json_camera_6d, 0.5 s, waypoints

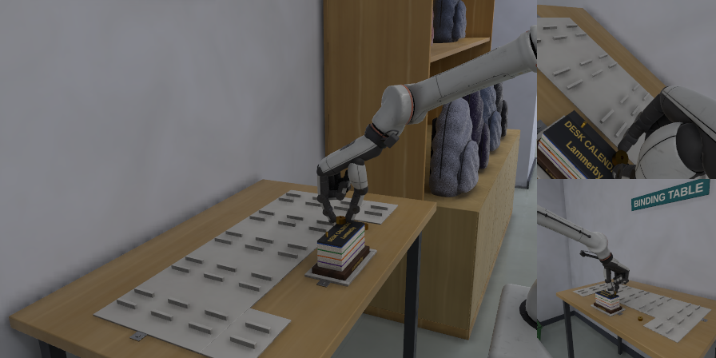R 170 85 1186, 4 96 29, -95 -5 30, 6, tips 17 47 177, 24 85 179, 9 63 100, -14 58 89, -30 57 80. Base. Camera 542, -5 -95 -30
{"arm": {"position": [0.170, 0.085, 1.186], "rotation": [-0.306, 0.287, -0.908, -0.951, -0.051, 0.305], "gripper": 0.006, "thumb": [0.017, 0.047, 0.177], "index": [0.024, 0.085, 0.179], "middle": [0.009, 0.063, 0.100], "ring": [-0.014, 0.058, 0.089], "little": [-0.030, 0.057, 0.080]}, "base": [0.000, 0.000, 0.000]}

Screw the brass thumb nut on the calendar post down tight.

{"arm": {"position": [0.170, 0.084, 1.186], "rotation": [-0.309, 0.292, -0.905, -0.950, -0.055, 0.307], "gripper": 0.013, "thumb": [0.014, 0.043, 0.176], "index": [0.029, 0.089, 0.178], "middle": [0.009, 0.063, 0.099], "ring": [-0.014, 0.058, 0.087], "little": [-0.030, 0.058, 0.080]}, "base": [0.000, 0.000, 0.000]}
